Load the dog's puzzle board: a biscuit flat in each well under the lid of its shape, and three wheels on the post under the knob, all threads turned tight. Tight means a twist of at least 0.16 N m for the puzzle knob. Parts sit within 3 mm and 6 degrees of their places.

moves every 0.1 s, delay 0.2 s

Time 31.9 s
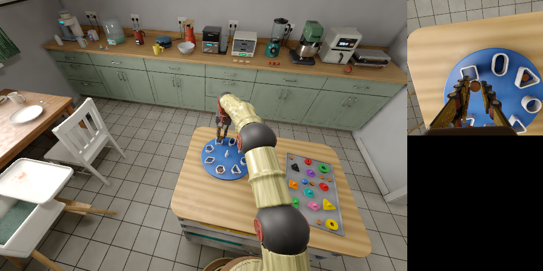C549 R528702426501600499596499471023e538597326

hold
hold
hold
R500499499
R501500499
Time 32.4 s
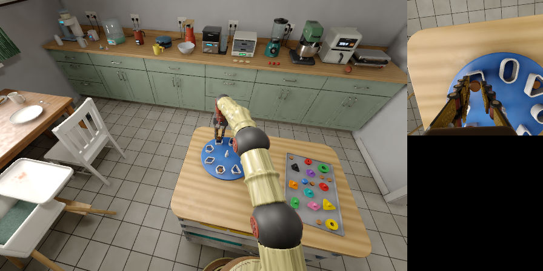C549 R526707428501600500596500472023e537602328

R502502498
R502507498
R502512498
R501513498
R501511498
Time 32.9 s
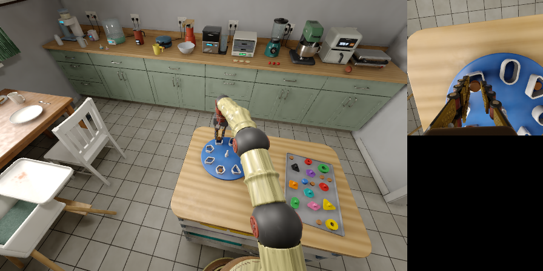C549 R527709429500600500596500472023e537604328

R500505498500500501512
hold
hold
R501498498
hold
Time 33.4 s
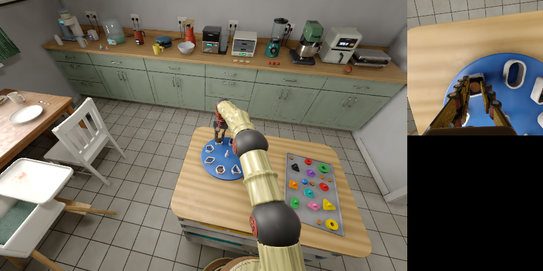C549 R527714428500600500596500472023e537607329

hold
hold
hold
R503492497501499500500
R508485496501497500500
R523480492500492500500
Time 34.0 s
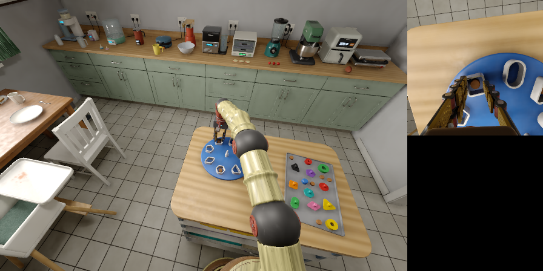C549 R527714429500600500596500472035e537607329

R540481487500486500500
R552486485500482500500
R556492484500480500500
R557497483500480499500
R557498484500480499500
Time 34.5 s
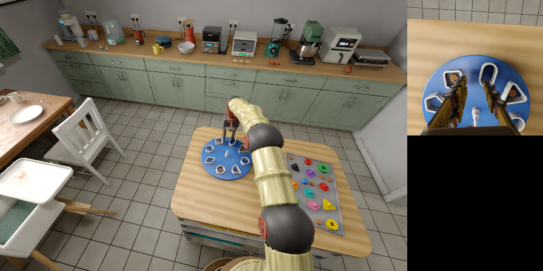C549 R543707424500600501600501493035e545596326

R556498484500480499500
R557498483500480499500
R557498483500480499500
R557497483499480500500
R557498484500480500500
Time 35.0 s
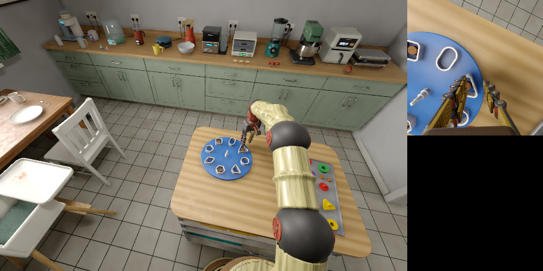C549 R572707416500600501596500528035e559590321

R557499483500480499500
R557498483500480499500
R557497483500479499500
R557498484500480499500
R557499484500480499500
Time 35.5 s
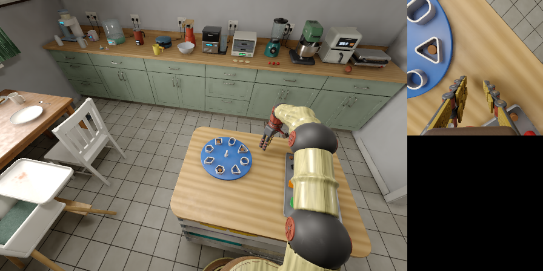C549 R600707408499600500580500560035e573588318

R557499484500480499500
R557500483500480499500
R554504483500481499500
R549507485500483500500
R534510490500488500500
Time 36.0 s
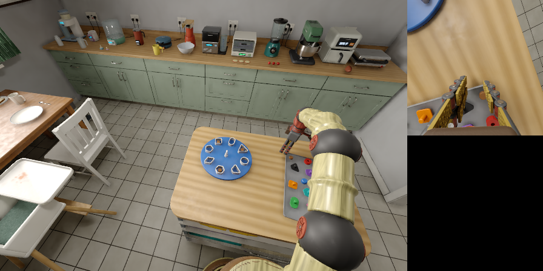C549 R628707400500600500554500584035e587590314

R519512494500493499500
R505508497
hold
hold
hold
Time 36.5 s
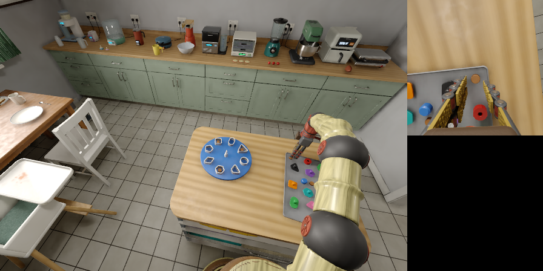C549 R640713397500600500541500591035e595596313

hold
R500502500
R500507501
R500514500
R500519499
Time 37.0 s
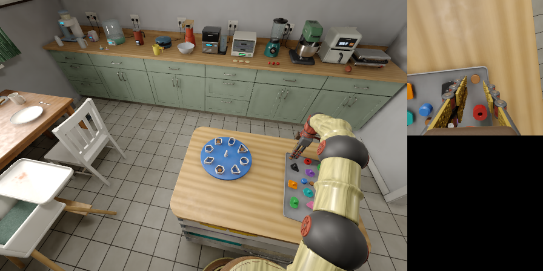C549 R640713397500600500541500591035e595596313

R499518498
R499511499
R499504499
hold
hold
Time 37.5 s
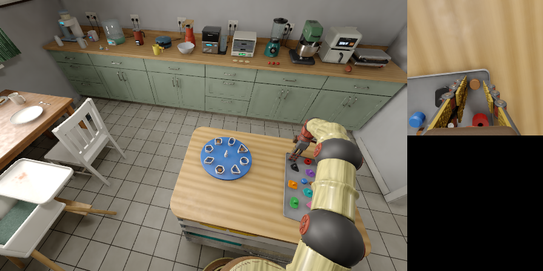C549 R640721398500600500541500591035e596601315

R500498499501500500486
R500498499
hold
hold
hold
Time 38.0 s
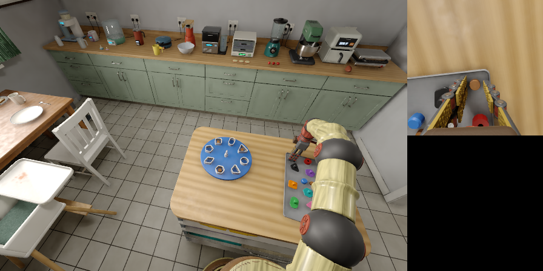C549 R640722398500600501541499591035e596601315

hold
R499498499500500500497
hold
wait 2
R500491498
R499482498
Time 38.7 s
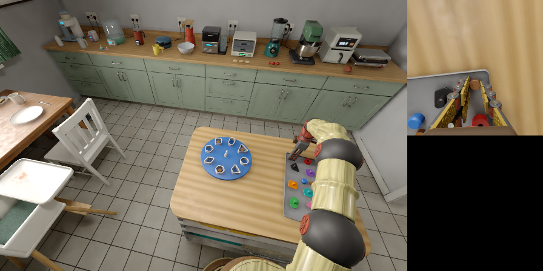C549 R640721398500600501541499591022e596601315

R496467499
R490457500
R479453501500502500500
R467458502499503500500
R455470503499504500500
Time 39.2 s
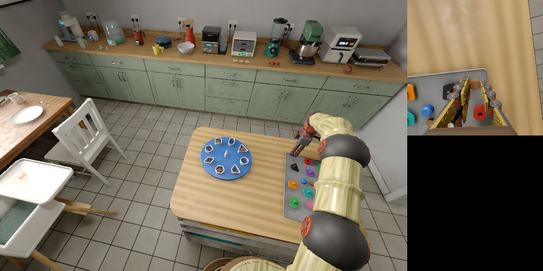C549 R638708398500600501541499591022e594594313

R449481505499505500500
R444491505500506501500
R444495505500506501500
R444498504500506501500
R444498504500506501500
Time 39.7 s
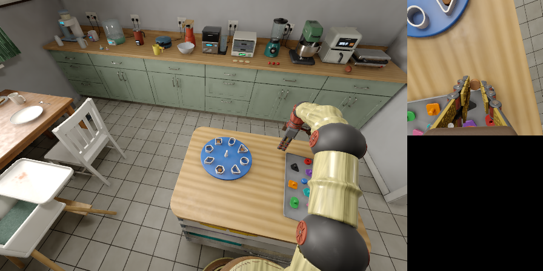C549 R615697401501600501549499587022e582582311

R444498504500506501500
R445499504500506501500
R445499504500505501500
R445498504500505501500
R445498504500506501500
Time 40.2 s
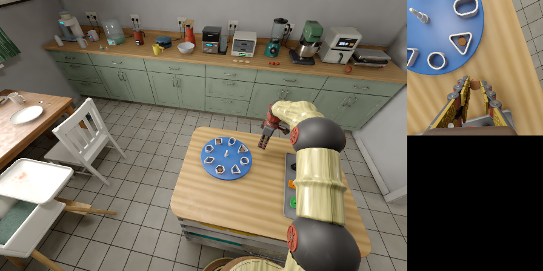C549 R587698404500600501558499581022e568577312

R445498504500506500500
R445498504500506500500
R445498504500505501500
R445498504500505501500
R445498504500506501500
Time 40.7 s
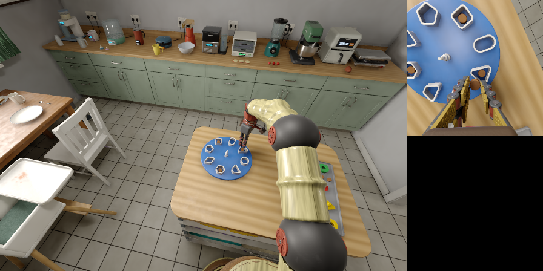C549 R558697407501600500566499575022e554577313

R445497504500506501500
R445498504500506501500
R445500504501506501500
R446505504501505501500
R452512503500505501500
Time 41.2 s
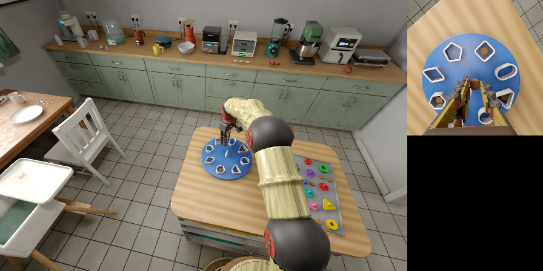C549 R530697410500600500573500568022e541579315

R459518503500504501500
R475520501500503501500
R489515500
R499507498
R501501498
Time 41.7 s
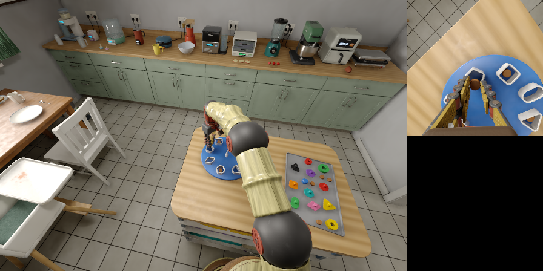C549 R511705412500600500578500563022e530587319

R501498498501500500500
hold
hold
R501501500
R502504500
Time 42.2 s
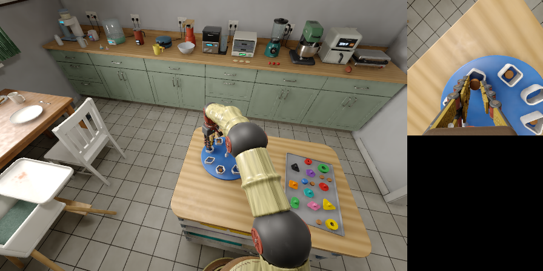C549 R510707412500600500578500563022e529588319

R502509500
R501512499
R501512498
R500508498500500500512
R500502498
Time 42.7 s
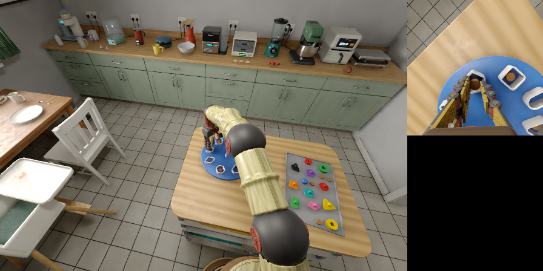C549 R511712412500600500578500563022e529591320

hold
hold
hold
R501498499
hold
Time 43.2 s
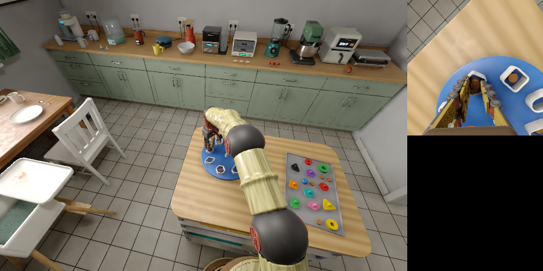C549 R511714412500600500578500563027e529592321

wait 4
R501498498
R502498498
hold
hold
hold
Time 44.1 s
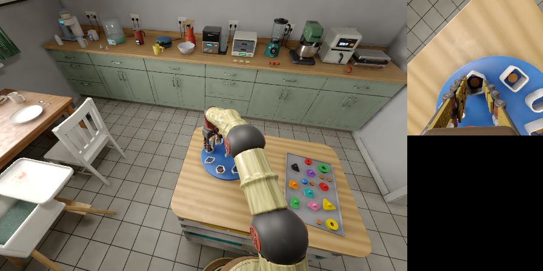C549 R511714412500600500578500563035e529592321

R501490498
R503481497
R513469493500499500500
R525464488500498500500
R539468483500497500500
R548478479500497500500
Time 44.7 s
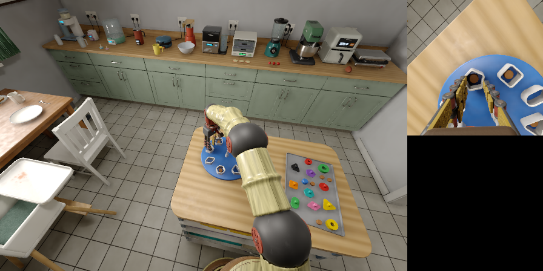C549 R512709412500600500578500563034e531588318

R555490477499497500500
R555495479500497500500
R555499477499496500500
R555498477500496499500
R555498476500496499500
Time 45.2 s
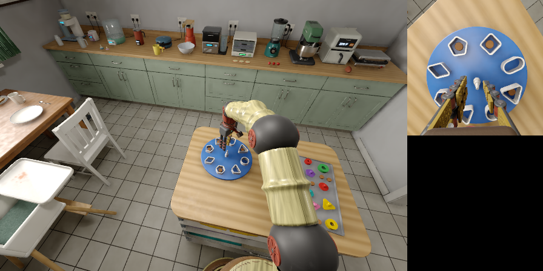C549 R536699402499600501574500567034e542574311

R555498476500496499500
R555498477499496499500
R555498477499497499500
R555498478500497499500
R555499477500496500500
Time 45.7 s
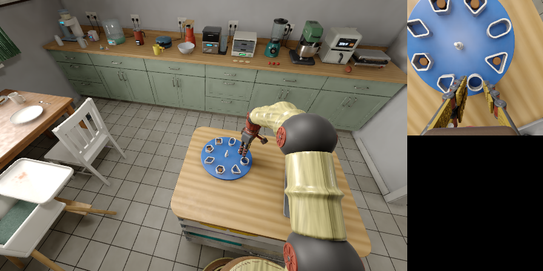C549 R563699391500600501569500572034e555568304

R555499477500496500500
R555498477500496499500
R555498477500496499500
R555498477500497499500
R555499477500497499500
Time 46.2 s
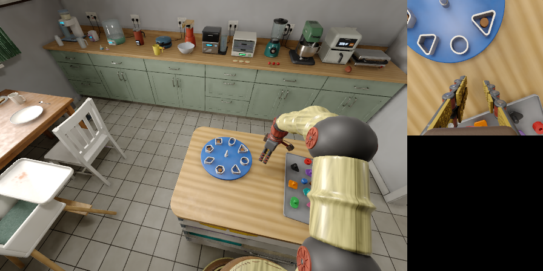C549 R590699380499600501564500577034e568565298

R555498477500496499500
R555498477499496499500
R555498477499496499500
R555499478500497499500
R555500477500497499500
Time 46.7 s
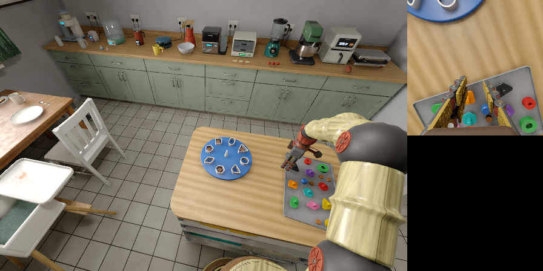C549 R615699370499600501560500580034e581564293

R554503477500496499500
R552508478500496499500
R545519481500497499500
R536527485500498499500
R520528490
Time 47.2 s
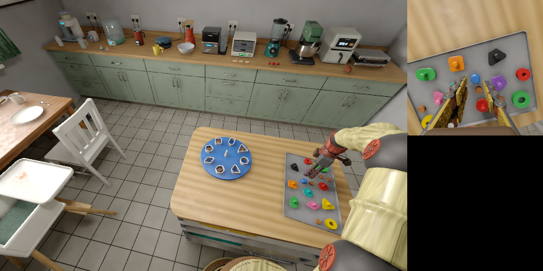C549 R644701358499600501554500584034e595568289

R508521496
R499510499500500499500
Re505503509
hold
R499499499
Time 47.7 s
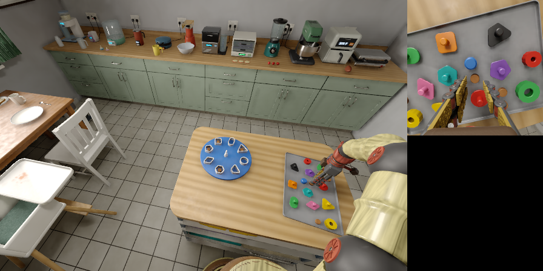C549 R654713353499600500552500585034e602576290

hold
hold
hold
R497498501
hold
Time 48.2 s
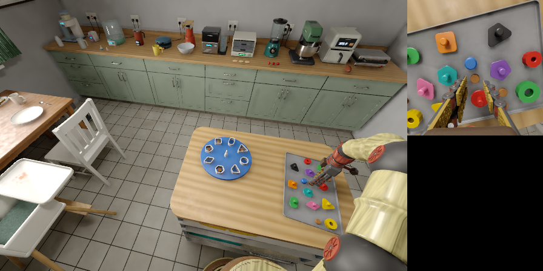C549 R655713353500600500552500585034e602575291

hold
hold
R499502499
R499506499
R498514499
R499518499
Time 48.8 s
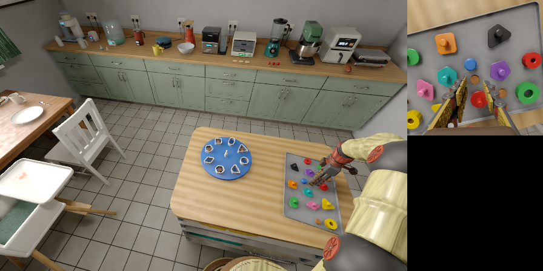C549 R654713354500600500552500585034e602575291

R498518499
R499511499
R499504499
hold
hold
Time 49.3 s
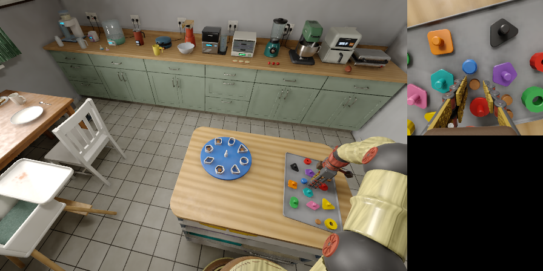C549 R654721354500600500552500585034e604580293

R498498499500500500486
hold
hold
hold
hold
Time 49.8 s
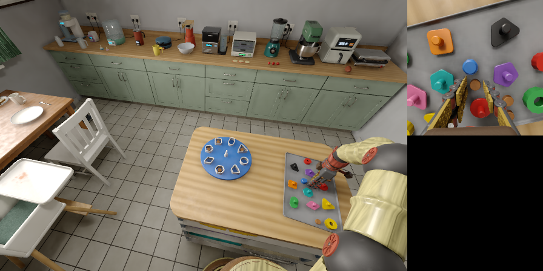C549 R654721354500600500552500585033e604580293

hold
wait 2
R499491500
R498481500
R495465501
R489455501
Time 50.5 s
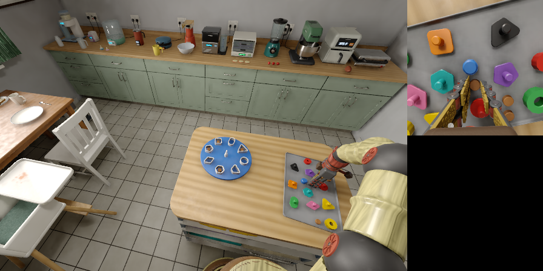C549 R654721353500600500552500585023e604580293

R476452505500501500500
R463458507500503500500
R452471511499504500500
R446483512499504500500
R443493513500504501500
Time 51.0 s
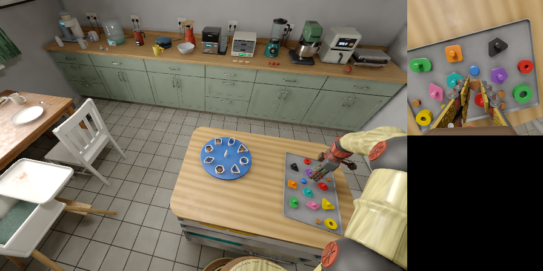C549 R646702356500600501554499584023e595567289

R443496514500505501500
R442498513500505501500
R442499512500504501500
R442498512500504501500
R443498512500504501500
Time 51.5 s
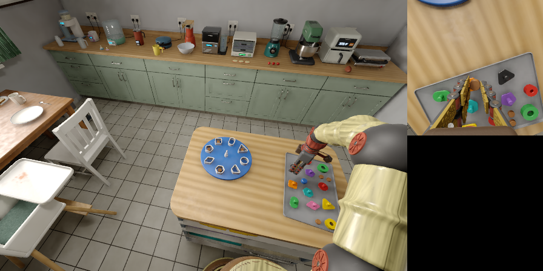C549 R619697363501600500560500580023e581561290

R443498513500505501500
R444498513501505501500
R443499512501504501500
R443499512500504501500
R444499512500504501500
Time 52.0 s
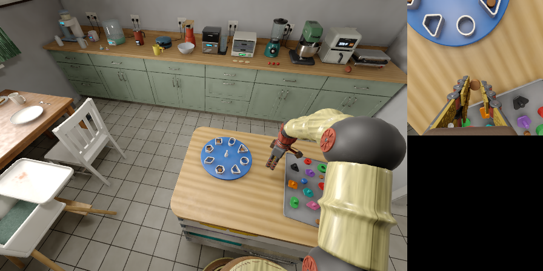C549 R590697370501600500566499575023e567559292

R444498513500504501500
R444498512500504501500
R444498512500505501500
R444498513501505501500
R444498512501504501500
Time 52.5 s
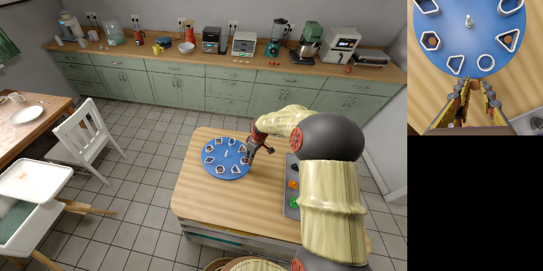C549 R561697377501600500571500570023e554560296

R444498512500504501500
R444498512500504501500
R444501513501504501500
R445504512501504501500
R450511511500504501500
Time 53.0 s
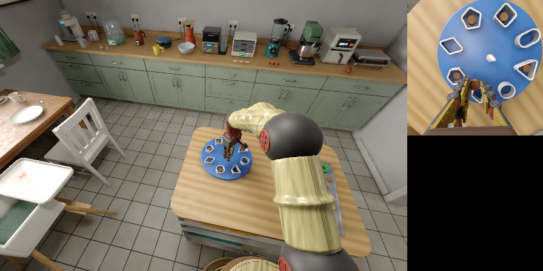C549 R536697383501600500576499565023e541563300

R457517509500504501500
R473520505
R488517502
R499509499
hold
